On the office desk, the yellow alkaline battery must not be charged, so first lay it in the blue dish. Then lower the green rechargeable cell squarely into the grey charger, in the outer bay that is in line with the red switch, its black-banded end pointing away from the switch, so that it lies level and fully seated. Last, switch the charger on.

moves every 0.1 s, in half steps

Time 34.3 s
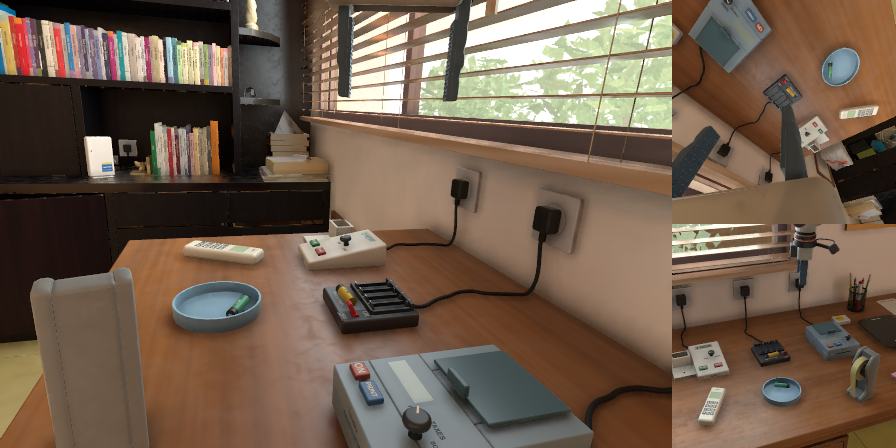C516 R506498365500600500401500511096e463427314

R497498498
R500500500501500498500
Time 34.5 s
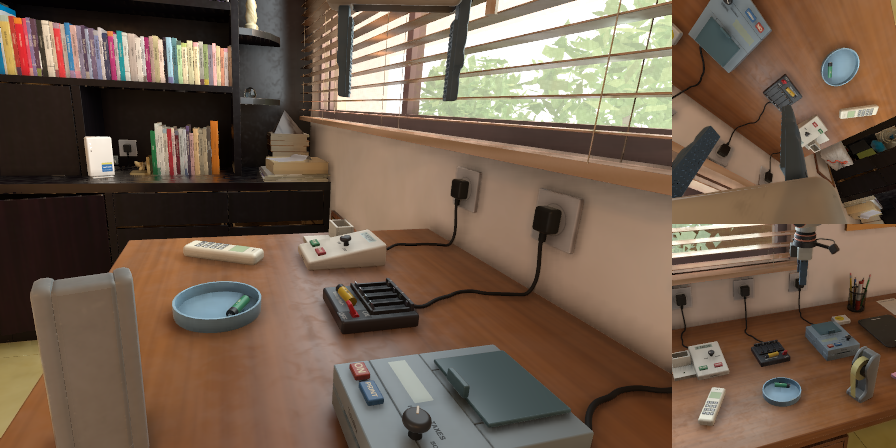C516 R506498365500600500401500511096e463427314

R512502502502496492500
R534504510506490481500
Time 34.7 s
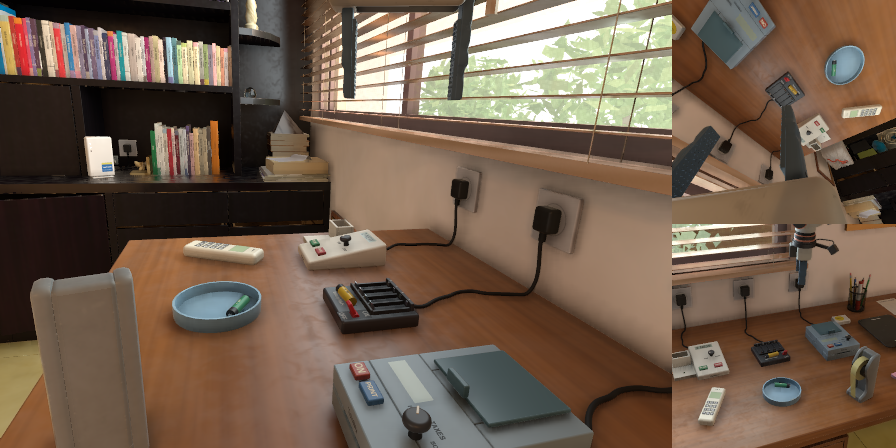C516 R508499366504600501400504508096e463427314

R556504523509484468500
R572500536513474457500
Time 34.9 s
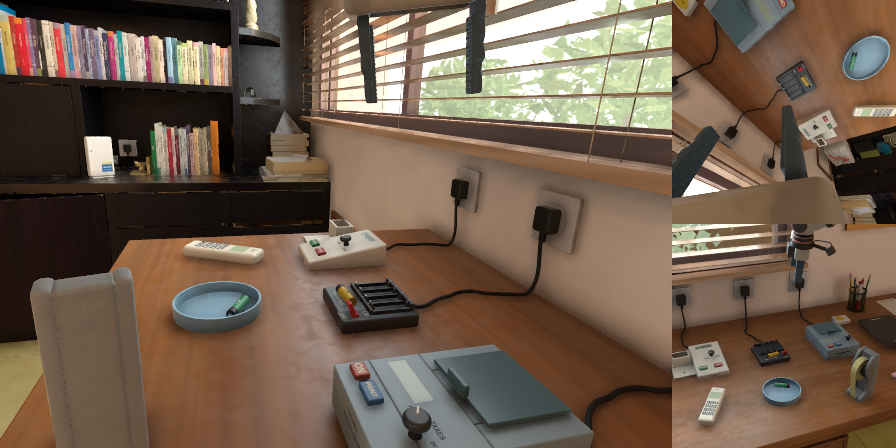C516 R516499369517598506402517501096e463428314

R580492554518464448500
R573482574522450446500
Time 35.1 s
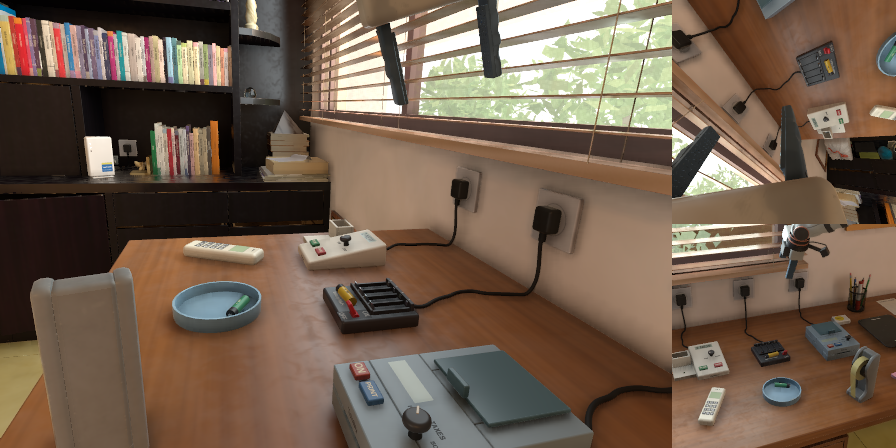C516 R524498376534592517408536488096e464429314

R555474593524438445500
R523470610526426446500
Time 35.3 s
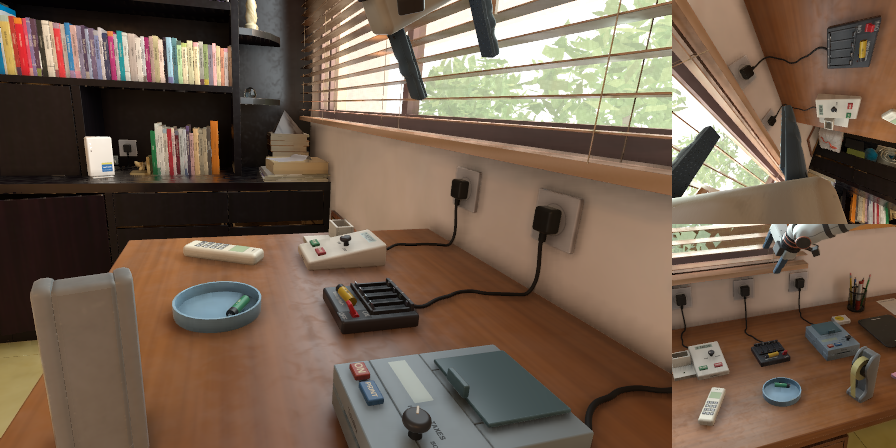C516 R529496387546582534422556470096e465430314

R485468620527416449500
R446472619526410455500
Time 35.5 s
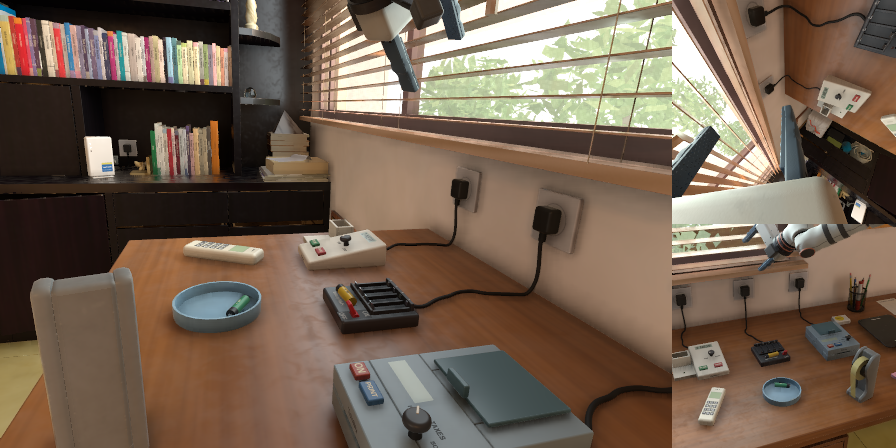C516 R526492400545570556447571454096e466432313

R420482604522408462500
R405492579516410468500
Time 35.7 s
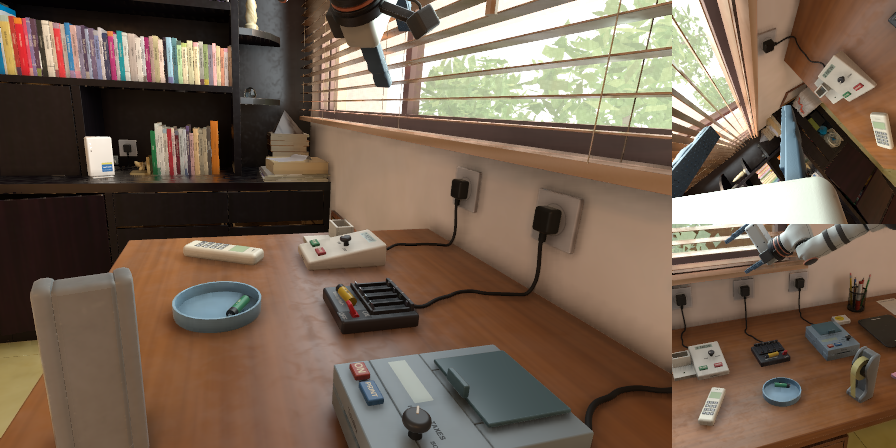C516 R520491408536562570468578447096e467434313

R400506551510416474500
R402518527506424481500
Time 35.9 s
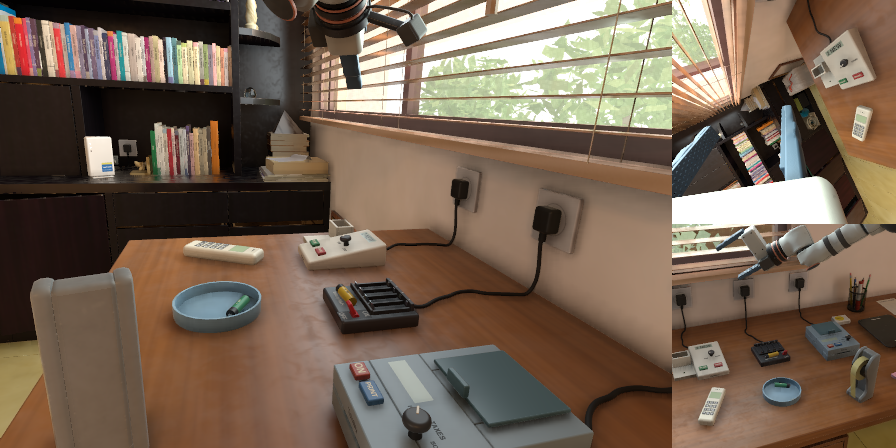C516 R506492415514556582500583444096e468436314

R411526507501436487500
R428526494498450492500
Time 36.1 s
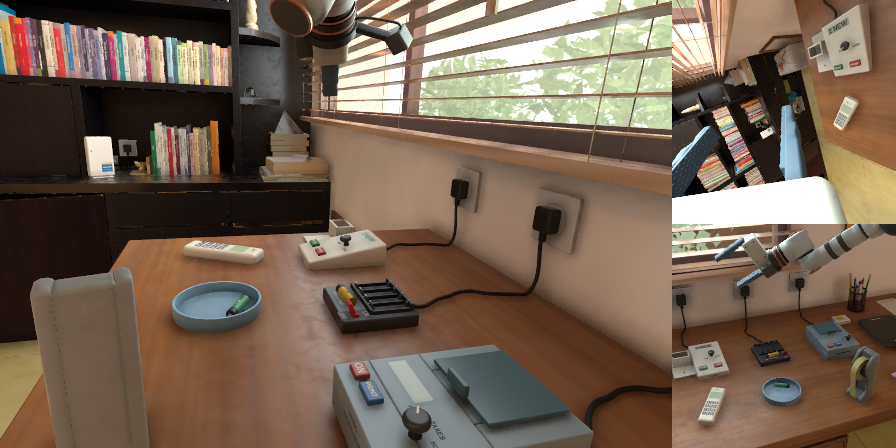C516 R498496416498556583517582445096e469438313

R448520491498466496500
R470510492498482499500
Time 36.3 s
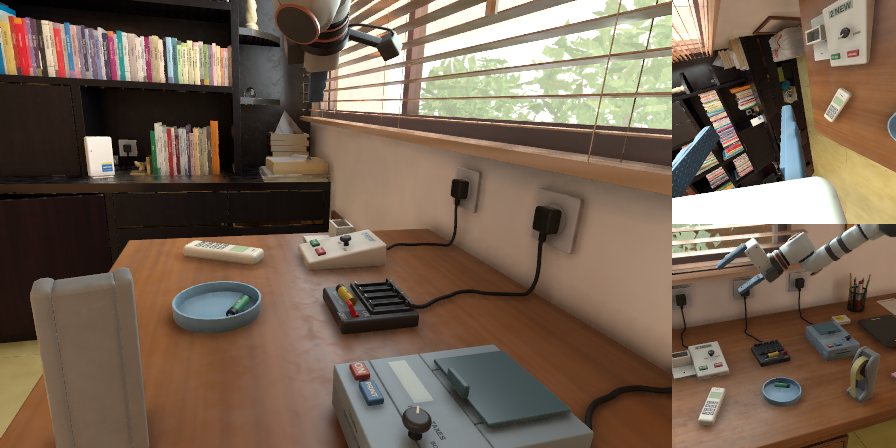C516 R493497415491557582523581446096e469439313

hold
hold
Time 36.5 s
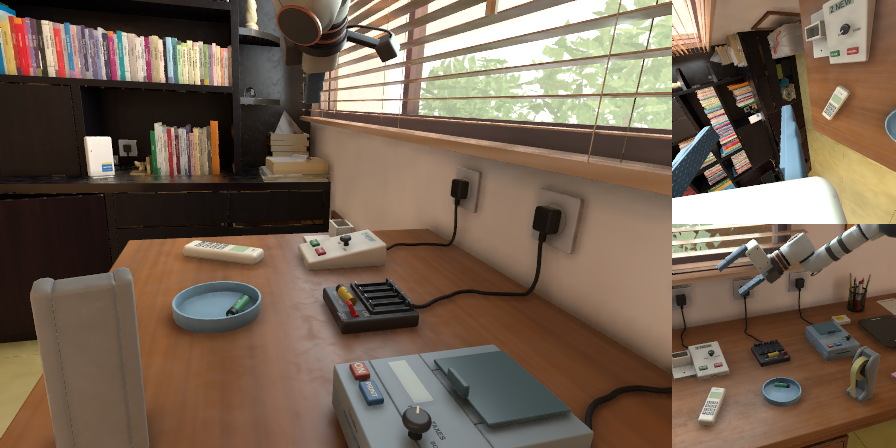C516 R493498415490557581524581446096e470439313

hold
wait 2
R495496497
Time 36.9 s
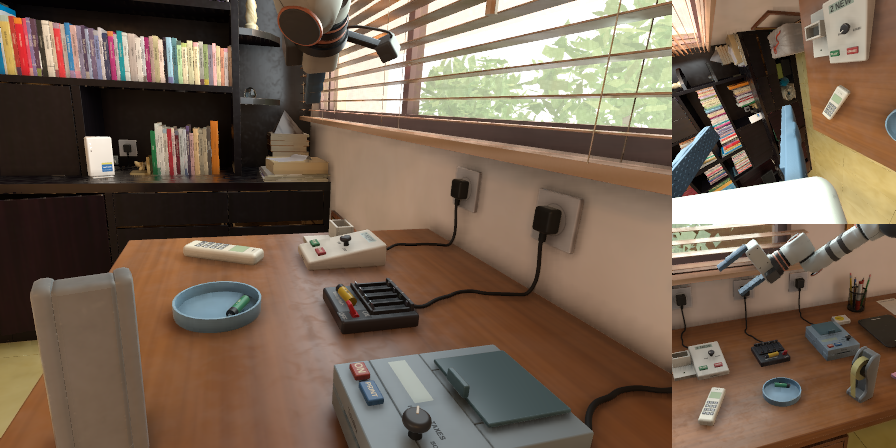C516 R493498415489557581524581446096e470440313

hold
hold
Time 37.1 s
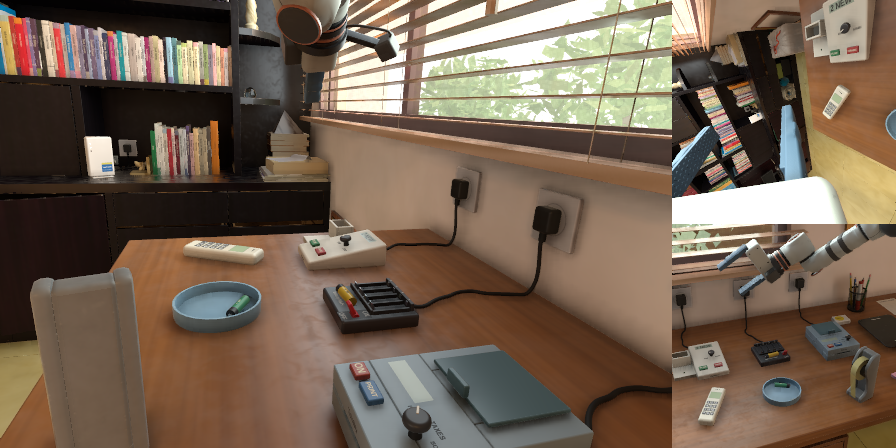C516 R493497414489557581524581446096e470439313

hold
R499500493494500499460
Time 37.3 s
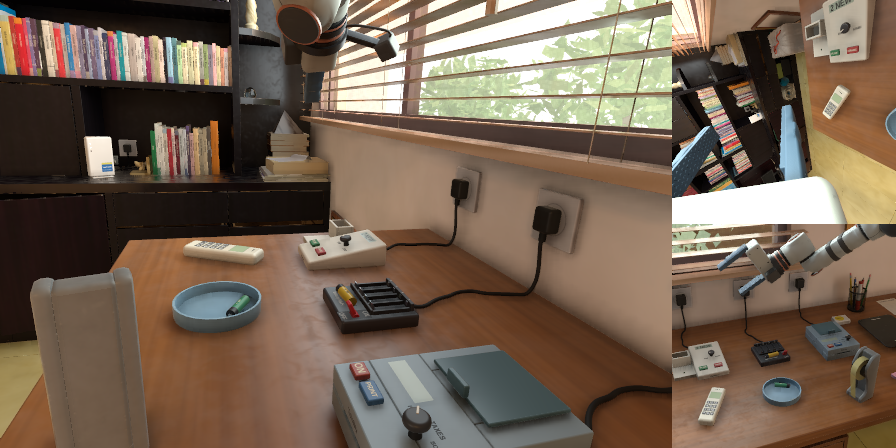C516 R493497414489558581524581446096e470439313

R504502484489500496460
R511504472482500492460
